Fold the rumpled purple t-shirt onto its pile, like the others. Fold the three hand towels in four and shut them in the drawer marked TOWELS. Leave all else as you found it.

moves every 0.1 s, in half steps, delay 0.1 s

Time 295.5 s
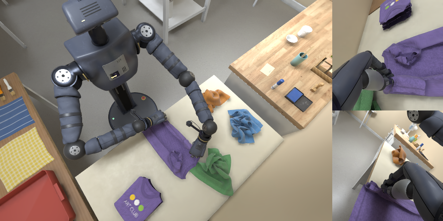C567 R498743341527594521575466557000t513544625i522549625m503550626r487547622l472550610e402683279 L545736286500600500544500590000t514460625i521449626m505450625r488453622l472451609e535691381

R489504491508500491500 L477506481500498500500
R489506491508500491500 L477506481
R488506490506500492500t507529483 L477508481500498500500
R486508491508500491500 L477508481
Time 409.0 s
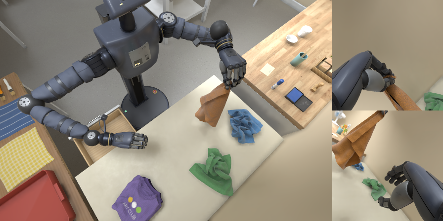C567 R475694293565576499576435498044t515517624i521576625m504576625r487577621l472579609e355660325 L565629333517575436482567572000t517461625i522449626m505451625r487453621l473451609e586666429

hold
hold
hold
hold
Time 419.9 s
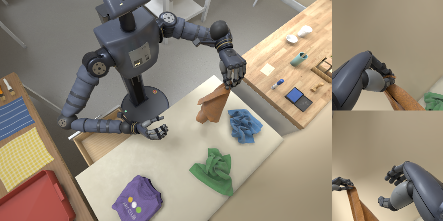C567 R503670309588470537520454414044t515517624i521576625m504576625r487577621l472579609e379696317 L565629333517575436482567572000t517461625i522449626m505451625r487453621l473451609e586666429

R564510536525488507500e560488464
R564514539521488512500e560482464
R561518542519486515500e556478466
R556524542516488518500e554474469
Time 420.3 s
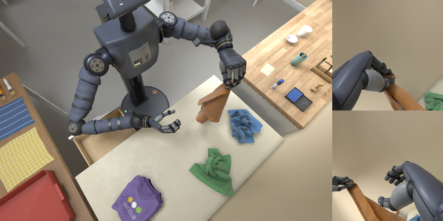C567 R517671316586466538530472409044t515517624i521576625m504576625r487577621l472579609e392694309 L565629333517575436482567572000t517461625i522449626m505451625r487453621l473451609e586666429

R550528540512490523500e549468471
R543530540510490523500e544466474
R537532537505490522500e542464477
R530534532502492522500e539464480
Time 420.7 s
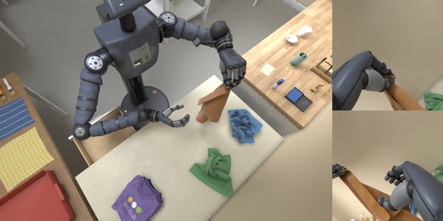C567 R528677325587475543541487410044t515517624i521576625m504576625r487577621l472579609e404688302 L565629333517575436482567572000t517461625i522449626m505451625r487453621l473451609e586666429

R524534527502494522500e534464484
R520532524501496521500e530466485
R515528520498496519500e524472489
R510526516497496516500e520474491
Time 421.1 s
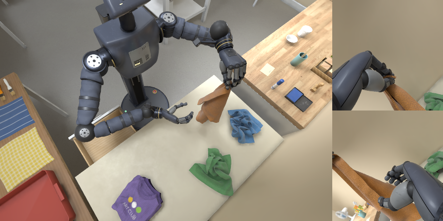C567 R534685332588488547546496412044t515517624i521576625m504576625r487577621l472579609e411681299 L565629333517574435482567572000t517461625i522449626m505451625r487453621l473451609e586666429

R508522512499498514500e518474491
R505516507498498512500e512480494
R502512504498498509500e510486498
R500506503
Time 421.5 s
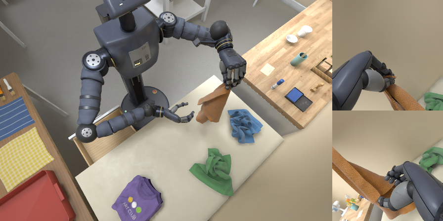C567 R536691334587498549549500413044t515517624i521576625m504576625r487577621l472579609e415676297 L565629333517575436482567572000t517461625i522449626m505451625r487453621l473451609e586666429

hold
hold
hold
R506500505t500501500r500496500l500496500
R515498510t500510499i500495500m500498500
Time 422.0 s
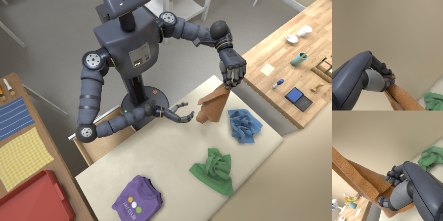C567 R536691335587500549549500413044t515517624i521576625m504576625r487577621l472579609e416675297 L565629333517575435482567572000t517461625i522449626m505451625r487453621l473451609e586666429

R523498513t500504500i500497500m500497500r500497500
R527498514t500510498i500494499
R529498518t501520495i500489498m500494499
R529496518t500497500i500501500m500499500
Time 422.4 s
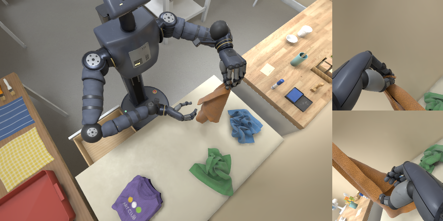C567 R541691338587500549549500413030t515527623i521570625m504573625r487573621l472575609e421676297 L565629333517575436482567572000t517461625i522449626m505451625r487453621l473451609e586666429

R527498517i500504501
R526498516t499487503m500502501
R526498516
R523498513
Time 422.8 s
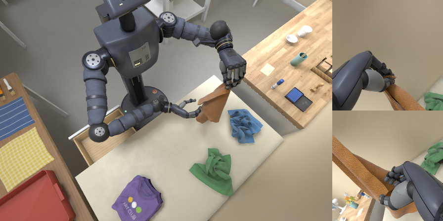C567 R547691341587500549549500413035t515522624i521572625m504572625r487573621l472575609e429676298 L565629333517575436482567572000t517461625i522449626m505451625r487453621l473451609e586666429

R517498511
R511498509
R506498505
hold
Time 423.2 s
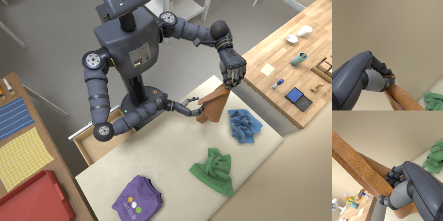C567 R551690343587500549549500413036t515521625i521572625m504572625r487573621l472575609e434677299 L565629333517575435482567572000t517461625i522449626m505451625r487453621l473451609e586666429

R500500500
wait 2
Rt500507500i500495500m500495500r500495500l500495500
hold
Rt500506500i500495500m500495500r500495500l500495500
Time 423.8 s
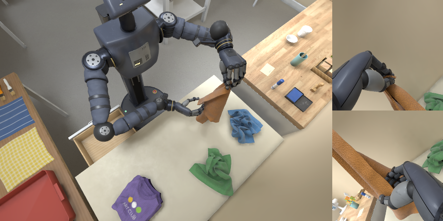C567 R551690344587500549549500413030t515524625i521569626m504570625r487570621l472573609e434677299 L565629333517575435482567572000t517461625i522449626m505451625r487453621l473451609e586666429

Rt500505500i500495500m500495500r500495500l500495500
Rt500505500i500495500m500495500r500495500l500495500
Rt500505500i500494500m500495500r500495500l500495500
Rt500505500i500494500m500495500r500495500l500495500
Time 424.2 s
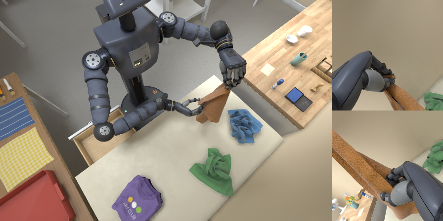C567 R551690344587500549549500413017t515531625i521563626m504563625r487564621l472566609e434677299 L565629333517575435482567572000t517461625i522449626m505451625r487453621l473451609e586666429

Rt500505500i500494500m500495500r500495500l500495500
Rt500505500i500494500m500495500r500495500l500495500
Rt500505500i500494500m500495500r500495500l500495500
Rt500505500i500494500m500495500r500495500l500495500
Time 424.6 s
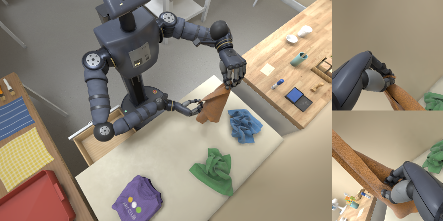C567 R551690344587500549549500413005t515537625i521556626m504557626r487558622l472560609e434677299 L565629333517575435482567572000t517461625i522449626m505451625r487453621l473451609e586666429

Rt500506500i500493499m500494500r500495500l500495500
Rt500508499i500492498m500494500r500495500l500495500
Ri500495499m500494500r500495500l500495500
Rt500509497i499493498m500498499r500495500l500494500
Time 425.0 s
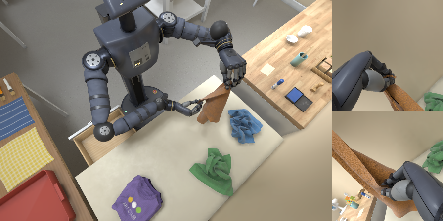C567 R551690344587500549549500413000t515537626i522554627m504551626r487551622l472554609e434677299 L565629333517575435482567572000t517461625i522449626m505451625r487453621l473451609e586666429

Rt502524491i498485494m500494496l500496500
Rt504537483i497478490m501491494
Rt505543478i497474488m501489494
hold
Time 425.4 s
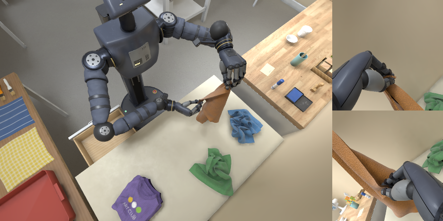C567 R551690344587500549549500413000t515539626i522553627m504550626r487547622l472549609e434677299 L565629333517575435482567572000t517461625i522449626m505451625r487453621l473451609e586666429

Ri496475488
hold
hold
hold
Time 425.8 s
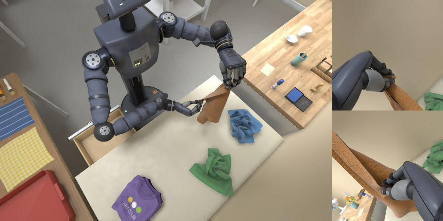C567 R551690344587500549549500413000t515540626i522553627m503550625r487547622l472549609e434677299 L565629333517575435482567572000t517461625i522449626m505451625r487453621l473451609e586666429

hold
hold
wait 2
R488498493495498503500 L499502504501500508500
R474496487487494507500e470464486 L497504507499500517500
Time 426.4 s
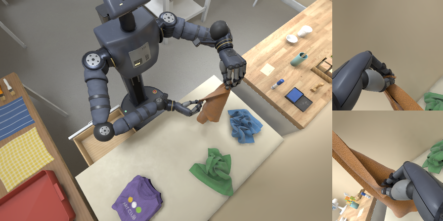C567 R551690344587500549549500413000t515540626i522554627m503550625r487547622l472549609e434677299 L565629333516575436482567572000t517461625i522449626m505451625r487453621l473451609e586666429

R461492479481490511500e454448484 L497504510498500524500e501508511
R455488474480488512500e441440484 L496506512499502530500
R450484470479486514500 L496508512499502530500
R450482467476486514500 L496510512499500530500
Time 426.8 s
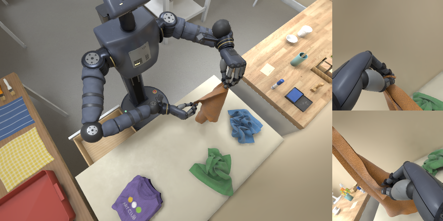C567 R542689339583514554556493417000t515540626i522553627m503550625r487547622l472549609e425667296 L564630335501576435470563572000t517461625i522449626m505451625r487453621l473451609e586668431

R450478463477486512500 L496508512499500533500
R449472461477486512500e429432505 L496508512499500533500
R447466460476486514500e436412513 L496508512499500530500
R447460460477486515500e438410519 L496510515499502530500
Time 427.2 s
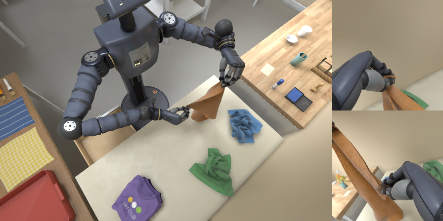C567 R531685331575532558565485425000t515540626i522553627m503550625r487547622l472549609e410653295 L562632338483573434456554571000t517462625i522449626m505451625r487453621l473451609e586672432

R452456461479486514500e441420525 L496510515498502532500
R455452461477486512500e446432529 L496510512499500530500
R459448459477486512500e451446529 L494510511499500530500
R462444461479486514500e453464526 L496508512499502530500
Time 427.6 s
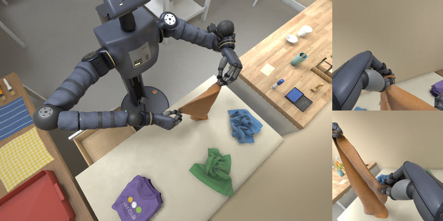C567 R520676322565549559574480436000t515540626i522553627m503549625r487547622l472549609e397636300 L561634340467567433445544571000t517462625i522449626m505451625r487453621l473451609e585677435

R466442465479488514500e460478521 L496510512499502530500
R473436470477486512500e469494513 L497510510499500530500
R476436473476486514500e481500508 L496510512500500531500
R479438475477486515500 L496512512500502531500
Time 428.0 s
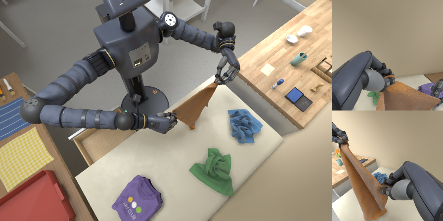C567 R513663315553564555582478447000t515540626i522553627m503549625r487547622l472549609e388631305 L559636343452557433437531571000t518462625i522449626m505451625r487453621l473451609e584682437

R484438479479486514500 L496512512498502532500
R487440484479486514500 L496512512498500532500m500510495
R490444490477486512500 L494512513499500530500
R493448492477486512500 L494510513499502530500
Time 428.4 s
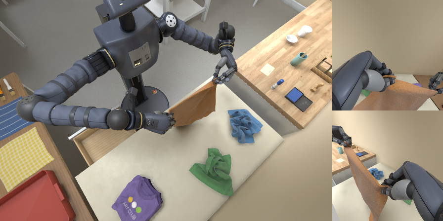C567 R508651310541578548589479459000t515540626i522553627m503549625r487547622l472549609e388628306 L558638345440543433432516571000t518461625i522449626m503453624r487453621l473451609e582688440

R497454495479488514500e522464508 L496510512499502530500t502461480
R497460497481490511500e521464509 L495510509500500526500
R498470499485492509500 L497508507499500520500
R498480499489492507500 L498504506499500514500i496524488
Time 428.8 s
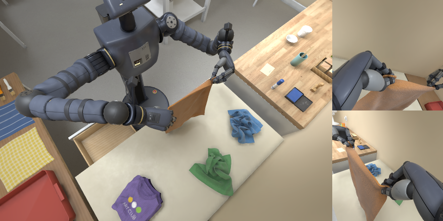C567 R507642309530587538593481470000t515540626i522553627m503549625r487547622l472549609e392621308 L556640347432529433430503572000t518461625i522448626m503454624r487453621l473451609e580693443

R500490500 L497502503
hold
hold
hold
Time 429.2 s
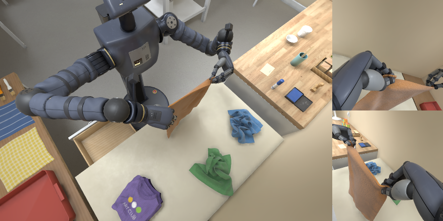C567 R507640308527589536595482473000t515540626i522553627m503549625r487547622l472549609e394619308 L556640348431526432430500572000t518460625i522448626m503454624r487453621l473451609e579695444

hold
hold
hold
hold
